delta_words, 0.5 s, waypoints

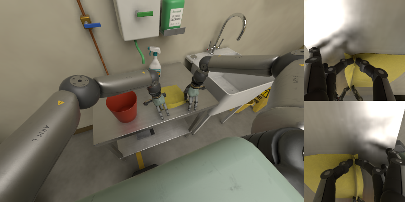R 259 615 493, -9 100 1, 30 3 -95, 0, tips 0 -11 142, 23 83 143, 0 7 144, -23 78 145. L 65 614 435, 25 96 11, -30 -4 95, 0, tips 0 11 143, 23 -91 139, 0 -7 144, -23 -77 145. Camera 631, 0 79 62, 100 0 0

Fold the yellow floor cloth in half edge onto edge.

R right 3 up 50 near 3 tipaway 0 close 1t500507498i500495502m500488495r500500500 L right 1 up 47 near 5 tipaway 0 close 1t500494498i500502501m500506498r500500500
